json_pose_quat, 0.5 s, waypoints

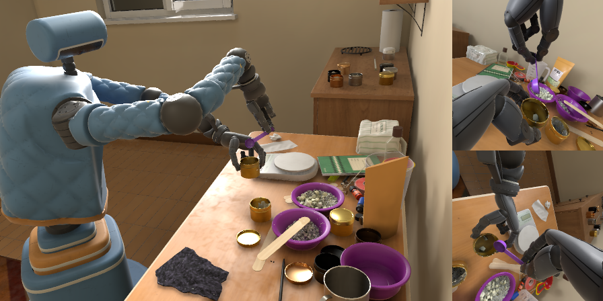R 642 -345 214, 15 -61 -78, 49 73 -48, 0, tips 18 40 123, 24 53 124, 6 53 124, -14 42 56. L 580 -332 105, -19 -81 -55, -97 23 0, 52, tips 17 -10 124, 27 -80 124, 6 -78 124, -14 -43 57. Camera 119 -1286 667, 34 84 -43, 91 -41 -9
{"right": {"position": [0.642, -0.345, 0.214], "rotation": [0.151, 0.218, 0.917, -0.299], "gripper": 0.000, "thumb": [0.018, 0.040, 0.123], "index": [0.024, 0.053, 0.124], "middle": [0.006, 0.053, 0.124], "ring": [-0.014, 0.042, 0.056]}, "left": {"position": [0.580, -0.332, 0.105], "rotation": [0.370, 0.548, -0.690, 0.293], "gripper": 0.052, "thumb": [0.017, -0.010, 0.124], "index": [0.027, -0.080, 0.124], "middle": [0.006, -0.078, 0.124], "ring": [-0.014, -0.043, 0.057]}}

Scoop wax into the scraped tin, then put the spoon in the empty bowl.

{"right": {"position": [0.669, -0.381, 0.217], "rotation": [0.203, 0.235, 0.897, -0.315], "thumb": [0.020, 0.057, 0.116], "index": [0.023, 0.043, 0.120], "middle": [0.006, 0.047, 0.121], "ring": [-0.013, 0.042, 0.056]}, "left": {"gripper": 0.038, "thumb": [0.018, -0.024, 0.123], "index": [0.027, -0.072, 0.124], "middle": [0.005, -0.073, 0.123], "ring": [-0.013, -0.043, 0.057]}}
